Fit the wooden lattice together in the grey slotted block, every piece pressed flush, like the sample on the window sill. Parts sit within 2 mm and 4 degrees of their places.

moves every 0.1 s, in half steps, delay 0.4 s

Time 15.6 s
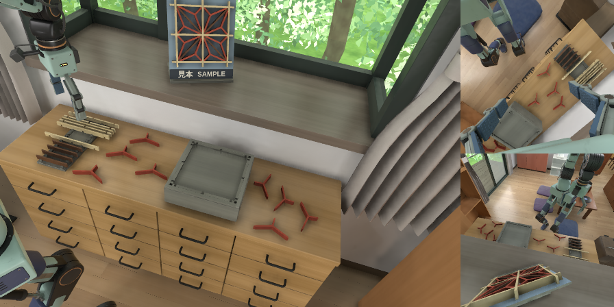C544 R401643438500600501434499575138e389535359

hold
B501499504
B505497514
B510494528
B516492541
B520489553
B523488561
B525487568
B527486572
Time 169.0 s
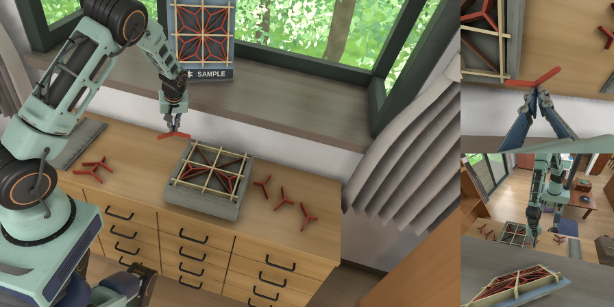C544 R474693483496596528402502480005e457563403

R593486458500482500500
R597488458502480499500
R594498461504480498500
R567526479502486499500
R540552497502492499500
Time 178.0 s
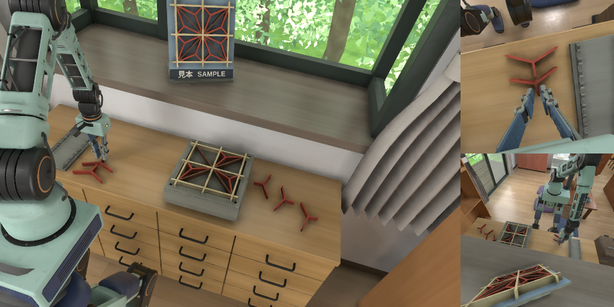C544 R401722468500600501402500521018e404572430

hold
R500500500500500500482
hold
hold
hold
hold
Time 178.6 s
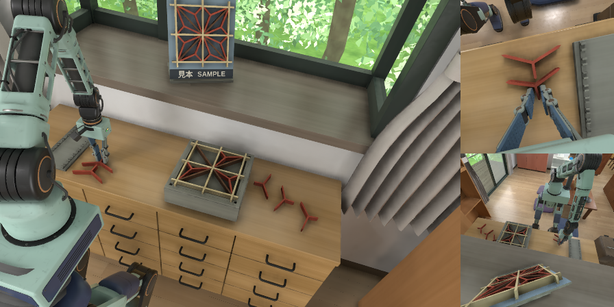C544 R401725468500600502402500521018e404574431

hold
hold
hold
R500480500
R502458499
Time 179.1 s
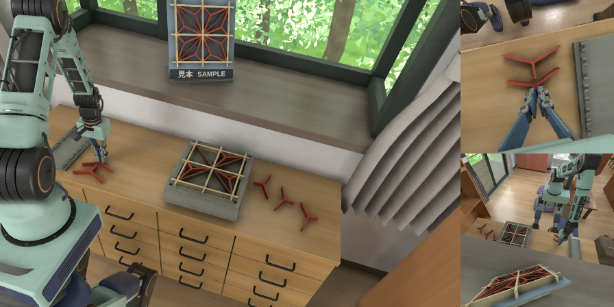C544 R401725468500600502402500521005e404574431

R508432499500502500500
R521418498498506501500
R547422498498510501500
R573438498497516499500
R592460499499520498500
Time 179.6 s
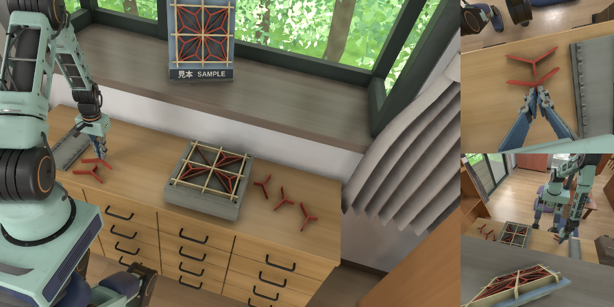C544 R402717468500600502402500522005e404568426

R601474500500522500500
R601484500500522500500
R604486501499524498500
R606486500499524498500
R604486501499522498500
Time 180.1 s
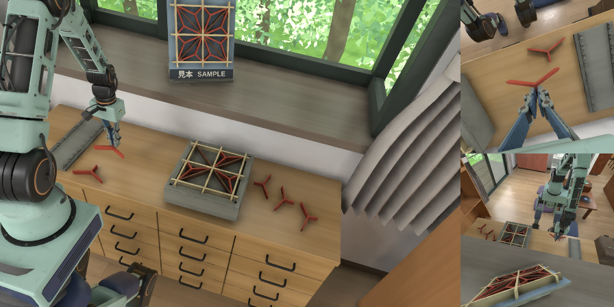C544 R422702468500600501407500536005e415558418

R604486501501522497500
R601486500501524497500
R601486500499524498500
R603486499499522498500
R603486499502522499500
